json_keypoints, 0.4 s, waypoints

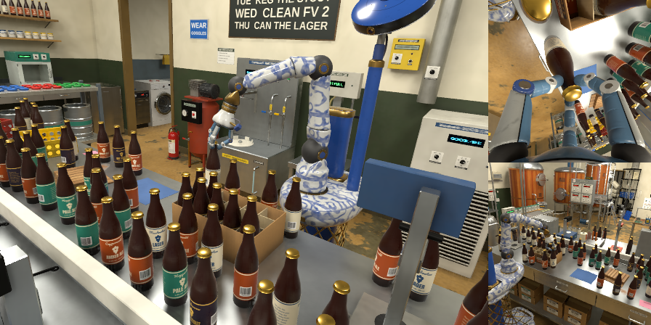R 352 -308 265, 24 -23 -94, 67 -66 33, 23, tips 0 -20 145, 16 8 146, -18 10 145. Base. Camera 1250 480 632, -77 -54 -34, -59 80 5
{"arm": {"points": [323.2, -280.1, 378.0, 337.6, -293.8, 257.8, 366.3, -321.9, 272.0], "thumb": [0.0, -19.6, 144.6], "index": [15.6, 7.5, 145.6], "middle": [-18.2, 10.4, 145.2]}, "base": [0.0, 0.0, 0.000]}

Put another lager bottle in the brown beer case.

{"arm": {"points": [331.0, -258.1, 468.4, 355.7, -272.7, 351.1, 376.5, -288.5, 360.7], "thumb": [0.0, 5.8, 130.0], "index": [-19.4, -9.5, 117.6], "middle": [13.8, -6.4, 121.5]}, "base": [0.0, 0.1, 0.000]}
